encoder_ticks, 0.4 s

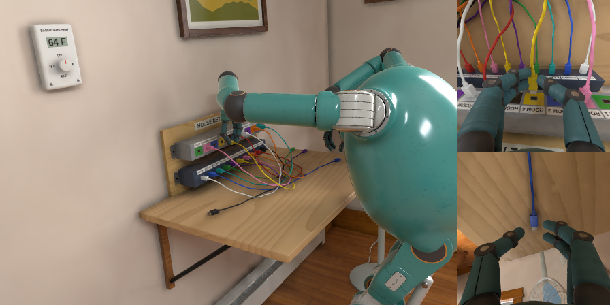R joints 101 97 -97 134 85 -73 80, 343 -340 66, -2 -12 -99, 94 -34 2, 29, tips 0 -24 146, 12 23 147, -12 23 146. L joints 105 39 -64 69 87 -92 -42, 607 57 178, 10 -10 -99, 9 99 -9, 8, tips 0 12 145, 12 -12 146, -12 -14 147. Torso joints 437. Base. Camera -298 1232 553, 59 -76 -27, -80 -60 -9
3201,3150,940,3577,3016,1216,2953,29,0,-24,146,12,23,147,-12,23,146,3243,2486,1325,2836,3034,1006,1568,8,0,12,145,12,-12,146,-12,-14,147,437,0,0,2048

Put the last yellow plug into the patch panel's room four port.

3201,3150,940,3577,3016,1216,2952,30,0,-25,145,12,22,147,-12,23,146,3249,2459,1329,2756,3034,1014,1512,0,0,-5,137,12,0,141,-12,-1,141,437,0,0,2048
